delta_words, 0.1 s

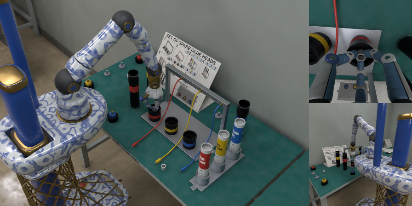R -7 1329 1404, 0 100 -1, -27 1 96, 16, tips 0 -15 146, 14 8 146, -14 8 146. Base. Camera 2132, 0 68 73, 100 0 0

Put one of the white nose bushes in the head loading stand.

R down 5 close 15t500510495i488492493m512494493 B500500500
